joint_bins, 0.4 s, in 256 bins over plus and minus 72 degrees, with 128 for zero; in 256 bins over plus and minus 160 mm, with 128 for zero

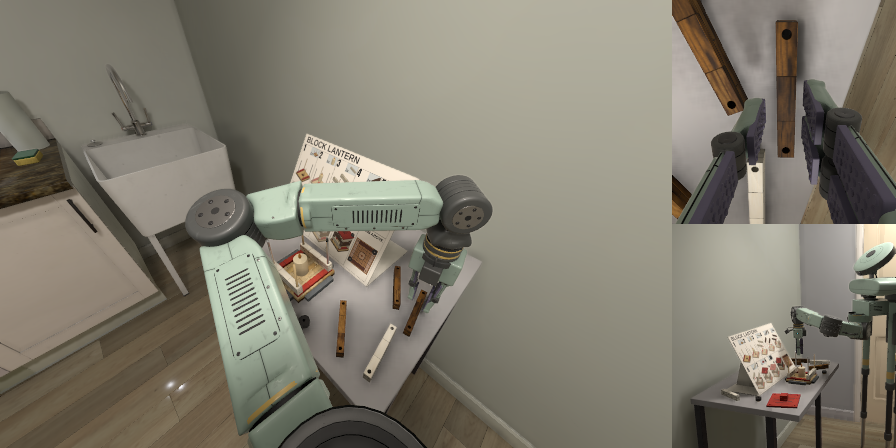R joints -45 101 75 128 72 95 -60, 564 -125 889, 0 1 -100, -41 -91 -1, 25. Torso joints 599. Base. Head 9 39. Camera 240 13 1339, 76 12 -63, 16 -99 0

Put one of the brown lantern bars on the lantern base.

128 126 130 128 130 127 128 54 128 128 128 128 128 128
